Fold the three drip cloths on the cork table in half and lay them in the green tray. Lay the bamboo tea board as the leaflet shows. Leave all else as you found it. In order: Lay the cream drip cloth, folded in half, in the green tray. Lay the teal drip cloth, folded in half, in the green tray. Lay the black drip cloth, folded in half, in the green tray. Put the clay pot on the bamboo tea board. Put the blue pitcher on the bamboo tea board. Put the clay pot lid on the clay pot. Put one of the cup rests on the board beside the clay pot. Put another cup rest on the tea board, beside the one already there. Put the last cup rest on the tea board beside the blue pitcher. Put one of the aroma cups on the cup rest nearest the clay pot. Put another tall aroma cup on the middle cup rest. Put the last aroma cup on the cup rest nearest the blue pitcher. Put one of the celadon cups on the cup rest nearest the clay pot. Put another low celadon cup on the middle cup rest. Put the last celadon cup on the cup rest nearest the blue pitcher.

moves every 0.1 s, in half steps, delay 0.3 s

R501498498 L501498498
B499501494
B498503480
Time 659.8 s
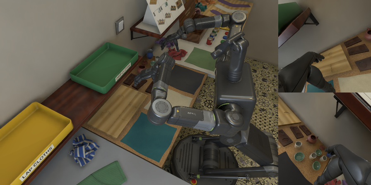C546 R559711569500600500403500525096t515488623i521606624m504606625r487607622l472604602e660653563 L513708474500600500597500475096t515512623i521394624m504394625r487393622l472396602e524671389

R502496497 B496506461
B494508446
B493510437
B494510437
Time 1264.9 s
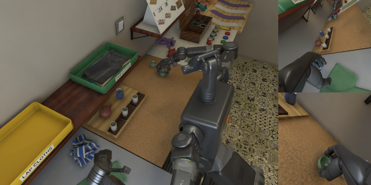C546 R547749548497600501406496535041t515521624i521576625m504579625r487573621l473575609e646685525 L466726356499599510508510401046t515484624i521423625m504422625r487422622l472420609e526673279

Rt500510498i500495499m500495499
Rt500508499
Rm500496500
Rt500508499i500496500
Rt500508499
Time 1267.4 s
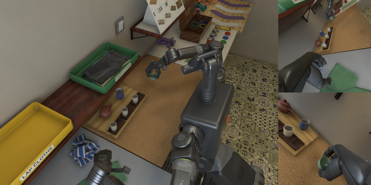C546 R525731515497600501406496535042t515519624i521575625m504578626r487570621l472572609e624688534 L466726356499599510508510401046t515484624i521423625m504422625r487422622l472420609e526673279

R458488439i500499500e416496502
R458490436t499502500
R458490439t499502499
R460494437
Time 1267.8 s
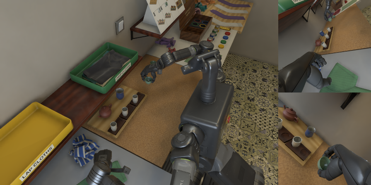C546 R516729503497600501406497535043t516518625i521575625m504577626r487570621l472572609e608690536 L466726356499599510508510401046t515484624i521423625m504422625r487422622l472420609e526673279

R460496437
R461498436t500504500
R461498438t501507499i500498499m500498499
R462498437t501508499m500497499e418494469
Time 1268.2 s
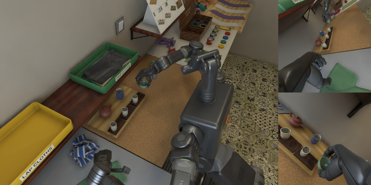C546 R508727490497600501406497535043t515518624i521575626m504577626r487570621l472572609e591689535 L466726356499599510508510401046t515484624i521423625m504422625r487422622l472420609e526674279

R462498437t500507499e421492466
R461496436t500507499i500497500
R461498436t500509499i499496500m500496499
R461496438
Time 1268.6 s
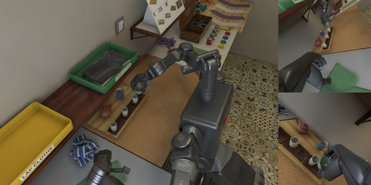C546 R500727478497600501406497535042t516519624i521575625m504577626r487570621l472572609e575690530 L466726356499599510508510401046t515484624i521423625m504422625r487422622l472420609e526674279

R462498437t500508499
R462496437t500507499
R462498437t500505500i500498500m500497500e438492449
R462498437t499504500
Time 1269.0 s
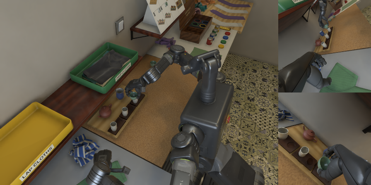C546 R492727465497600501406497535041t516520624i521575625m504577625r487570621l473572609e560689522 L466726356499599510508510401046t515484624i521423625m504422625r487422622l472420609e526673279

R462498437t499504500i500499500
R462500437t499503499m500498499
R462500437
R464502438t500503499
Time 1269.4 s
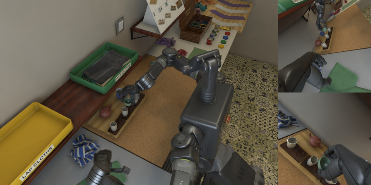C546 R484727452497600501406497535042t515519625i521575625m504577626r487570621l472572609e548688512 L466726356499599510508510401046t515484624i521423625m504422625r487422622l472420609e526673279

R464504441e459496442
R475508456t500506500i500498500
R487510478t501508499i500497499m501497499
R496516489m501497500
